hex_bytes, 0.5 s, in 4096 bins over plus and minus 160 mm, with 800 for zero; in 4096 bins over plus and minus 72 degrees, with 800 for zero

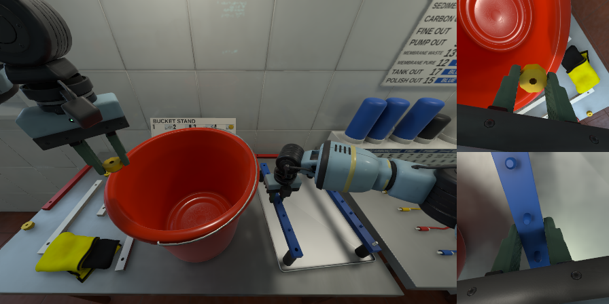R 183 512 332, 0 100 0, 100 0 9, 28. L -229 209 216, 0 100 0, -80 0 -60, 31. Base. Head 0 40. Camera 615, 0 64 77, 100 0 0

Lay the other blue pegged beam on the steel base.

8087FF947800800800D6E800800800800800800CEF800800800800800
